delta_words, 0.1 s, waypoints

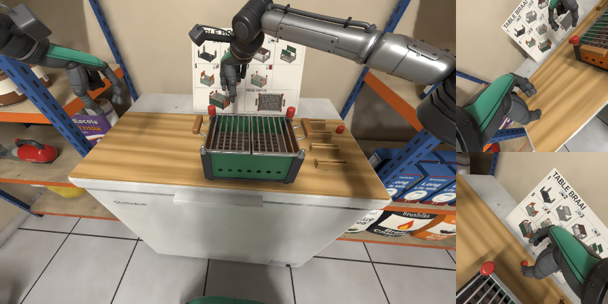R 0 247 493, -3 100 2, -23 -3 97, 55, tips 15 12 125, 24 82 126, 7 82 126, -10 41 66, -21 39 59. L -285 206 362, 0 100 -1, -35 -1 -94, 36, tips 15 -21 125, 24 -72 125, 6 -73 126, -10 -40 66, -22 -39 60. Base. Head 5 36. Camera 401, -1 72 70, 100 2 0

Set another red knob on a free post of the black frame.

R right 29 down 8 away 16 cw 1 tipleft 1 open 1t500500500i500500500m500500500r500500500l500500499 L right 1 down 1 away 1 tipaway 0 open 1t500500500m500500500r500500499l500500500 B500500500 E501501
